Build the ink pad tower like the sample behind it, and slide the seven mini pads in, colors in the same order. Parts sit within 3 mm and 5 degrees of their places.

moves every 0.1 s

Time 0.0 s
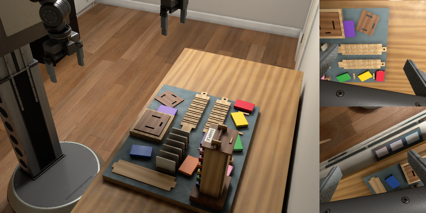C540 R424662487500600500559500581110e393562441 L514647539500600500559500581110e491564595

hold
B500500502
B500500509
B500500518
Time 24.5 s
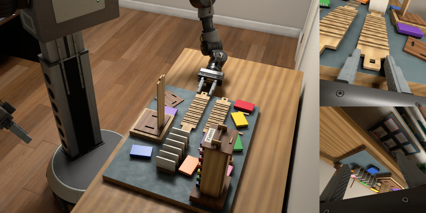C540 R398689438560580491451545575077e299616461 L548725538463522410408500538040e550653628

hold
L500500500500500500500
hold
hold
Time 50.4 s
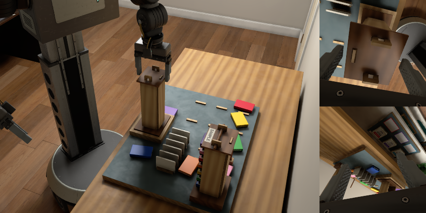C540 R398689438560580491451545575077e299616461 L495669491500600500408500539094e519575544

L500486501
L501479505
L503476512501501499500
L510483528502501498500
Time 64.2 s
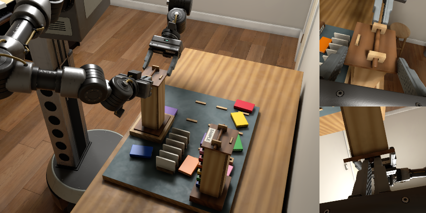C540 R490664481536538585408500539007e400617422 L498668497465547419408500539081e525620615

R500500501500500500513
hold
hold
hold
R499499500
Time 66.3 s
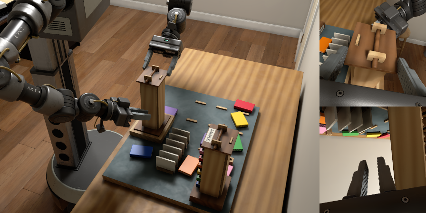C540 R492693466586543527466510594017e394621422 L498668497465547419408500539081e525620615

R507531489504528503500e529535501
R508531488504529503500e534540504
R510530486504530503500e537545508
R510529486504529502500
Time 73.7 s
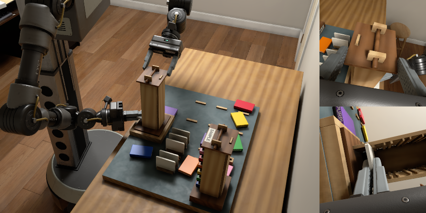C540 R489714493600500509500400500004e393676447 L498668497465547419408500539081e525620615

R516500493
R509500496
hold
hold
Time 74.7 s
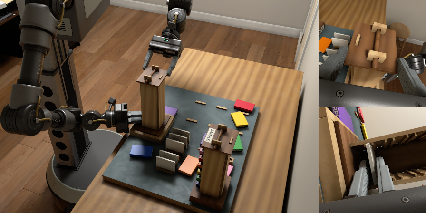C540 R492715492600500509500400500014e395677446 L498668497465547419408500539081e525620615

hold
R496499501
R491499501
R482500502
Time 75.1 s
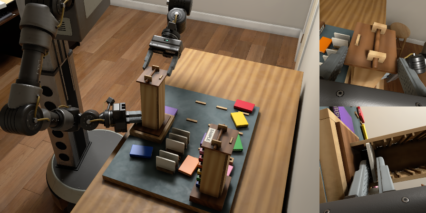C540 R490714492600500509500400500014e394676446 L498668497465547419408500539081e525620615

R474500502e489495498
R471497498496501502500
R475492491489502506500
R483489481481502510500
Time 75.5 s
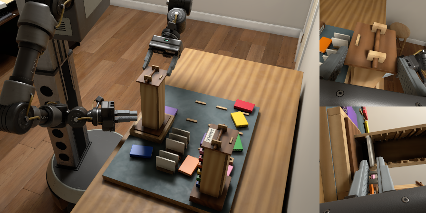C540 R479712490599507507506401511014e389671443 L498668497465547419408500539081e525620615

R493487472475502514500
R503488466472501516503
R510491464472500517500
R515495463472499517500
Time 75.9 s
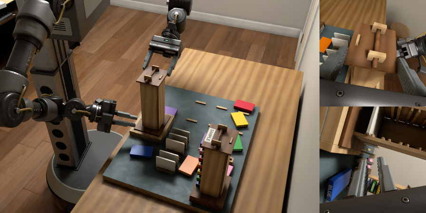C540 R480708475595531499528417548017e389655433 L498668497465547419408500539081e525620615

R518497462471499517500
R520501463471498517500
R522505464471498518500
R522508466472497518500
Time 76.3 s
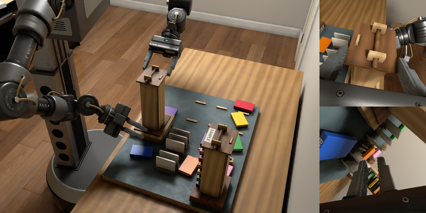C540 R489709460585550484543453577017e395645427 L498668497465547419408500539081e525620615

R521509469472496517500
R517509475474494516500
R513509482478493514500
R509507488484494511500
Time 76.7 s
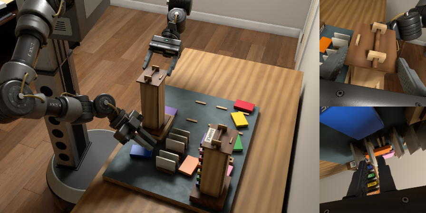C540 R496713450575560471541492591017e401644426 L498668497465547419408500539081e525620615

R505505495490496507500
R502503498495497504500
R500501500498499502500
hold
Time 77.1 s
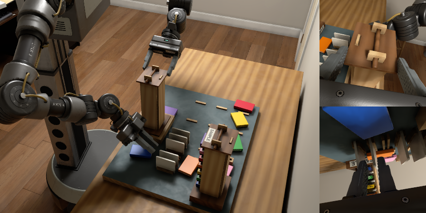C540 R497714449573562469539501592017e402644426 L498668497465547419408500539081e525620615

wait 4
R500500501
hold
hold
hold
R504503499e505499499
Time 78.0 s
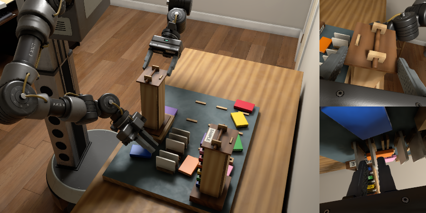C540 R497714449572562469539500592017e402644426 L498668497465547419408500539081e525620615

R510507496500499500500
R516512493
R519515492
R517514493
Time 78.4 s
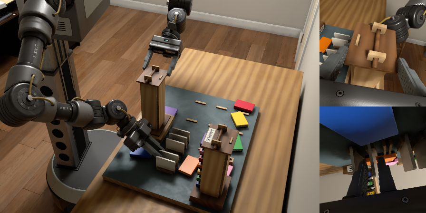C540 R504720446573562470538500593017e406647427 L498668497465547419408500539081e525620615

R513510496
R506505498
R502501500500500500483
hold
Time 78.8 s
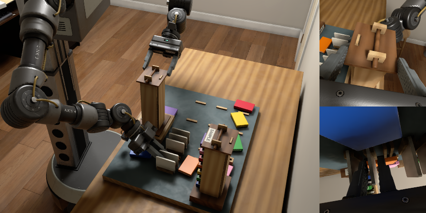C540 R506722446573562470538500592012e409649428 L498668497465547419408500539081e525620615

R499500500
hold
R500499501
R500494501
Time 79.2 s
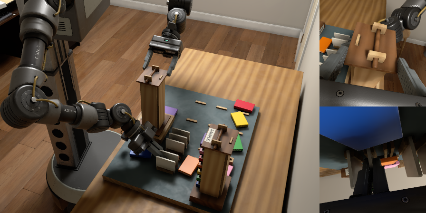C540 R506722445573562470538501592004e408649428 L498668497465547419408500539081e525620615

R499487501501500499500
R495480505505501497500
R489477510510501494500
R480479518518502490500
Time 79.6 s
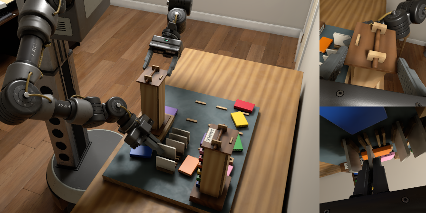C540 R503714448576560475539489591004e405644426 L498668497465547419408500539081e525620615

R472484525524502487500
R466488529527503486500
R463490531528503487500
R460492535529503487500
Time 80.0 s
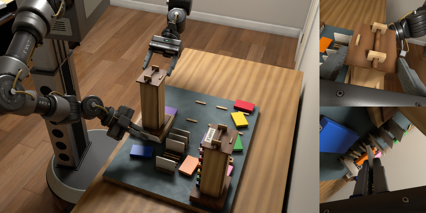C540 R489709461586551494537448577004e396638425 L498668497465547419408500539081e525620615

R458493537529503487500
R456494539530503487500
R456495541530502487500
R461496543528501487500
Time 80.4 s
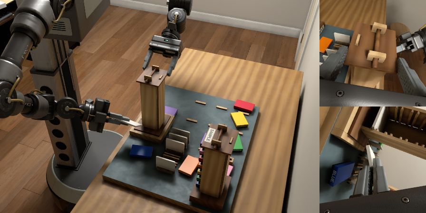C540 R471706477593535509527415546004e388642428 L498668497465547419408500539081e525620615

R468497545526500487500e485536518
R484499543523499487500e491539519
R501501539520497487500e498540520
R518503531518495489500
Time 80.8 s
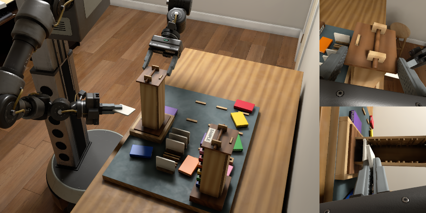C540 R467706494597512519509402517004e384657435 L498668497465547419408500539081e525620615

R527503524517494491500
R524502516513495494500
R515501508508496496500
R507501503
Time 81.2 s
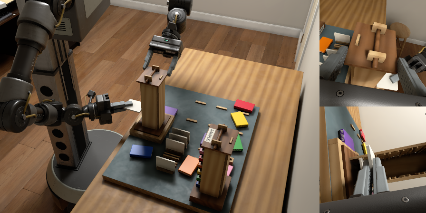C540 R475707500596500527500400501004e389666439 L498668497465547419408500539081e525620615

hold
hold
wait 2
R501500500
R503500499
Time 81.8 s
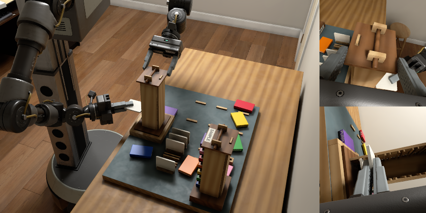C540 R476707500596500527500400501004e389666439 L498668497465547419408500539081e525620615

R505500498
R507500497
R509500496
R514499494
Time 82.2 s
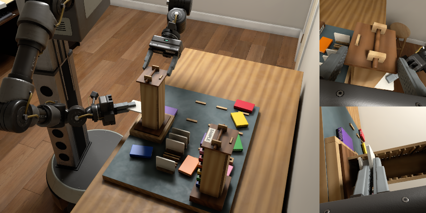C540 R478707498596500527500400501004e390666439 L498668497465547419408500539081e525620615

R520500492
R523500491
R523500491
R520500492
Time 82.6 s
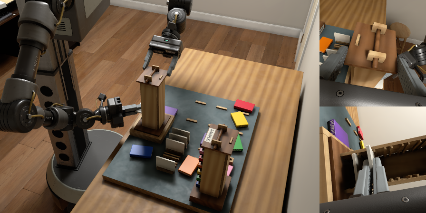C540 R487707495596500527500400501004e394666438 L498668497465547419408500539081e525620615

R515500494
R508500497
hold
hold
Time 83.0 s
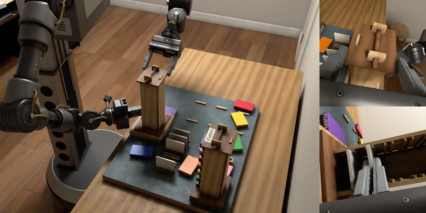C540 R491707493596500527500400501004e396666438 L498668497465547419408500539081e525620615

hold
R500500500500500500510
hold
hold
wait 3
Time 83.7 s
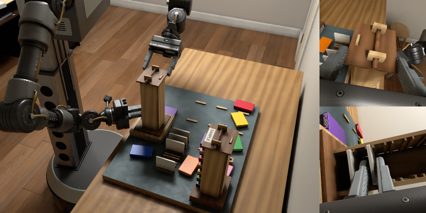C540 R491707493596500527500400501014e396666438 L498668497465547419408500539081e525620615

R496499500
R491500499
R482500499
R474500499e491493497
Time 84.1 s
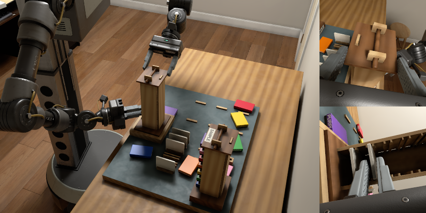C540 R486707493596500527500400501014e394665437 L498668497465547419408500539081e525620615

R471500495496501501500
R476501489489502504500
R485503480481503508500
R495504471474504511500
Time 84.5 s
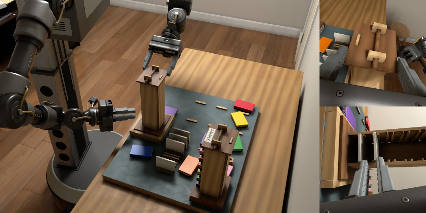C540 R478708486597513522508402520014e390657434 L498668497465547419408500539081e525620615

R503504464470504512503
R508504461470503513500
R511505459470503513500
R514505457469503513500
